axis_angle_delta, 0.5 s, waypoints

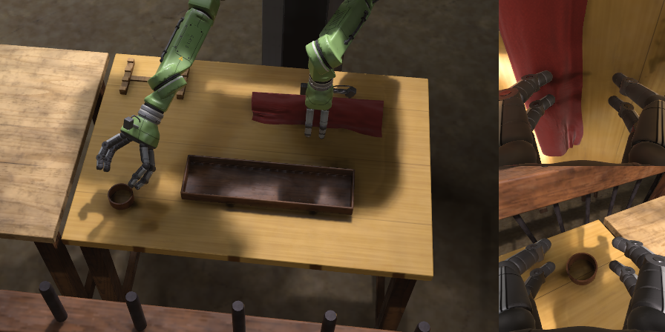R 701 -397 91, 78 -37 -50, -42 -91 0, 79, tips 18 -48 146, 18 48 147, -18 47 147, -18 -48 147. L 430 65 33, 0 -1 -100, 100 0 0, 78, tips 18 47 147, 18 -46 146, -18 -46 147, -18 47 147. Base. Camera 1654 53 1589, -56 -8 -83, -13 99 -1

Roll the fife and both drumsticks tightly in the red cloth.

right position: 0.1 0.0 -0.1; rotation: -0.10 0.97 0.20 0.1; gripper: 7.9; thumb: 0.0 0.0 0.0; index: 0.0 0.0 0.0
left position: -2.6 0.0 -0.3; rotation: 0.44 -0.88 0.19 0.3; gripper: 7.9; thumb: 0.0 0.0 0.0; index: 0.0 0.0 0.0; middle: 0.0 -0.1 -0.1; ring: 0.0 0.1 0.0
base: 0.0 0.0 0.0
